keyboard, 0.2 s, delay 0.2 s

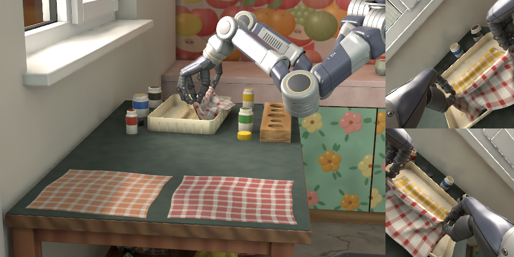R 50 408 2022, -1 100 1, -99 -1 10, 0, tips 16 33 123, 21 48 125, 4 46 125, -13 47 121, -28 49 110. L 8 408 1834, 0 100 0, 94 0 -33, 5, tips 14 -35 123, 21 -48 125, 4 -63 124, -13 -49 122, -28 -51 109. Base. Camera 1278, 0 26 97, 100 0 0

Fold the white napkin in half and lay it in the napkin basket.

R> a5 f1 w1 L> a6 f1 w1 x5
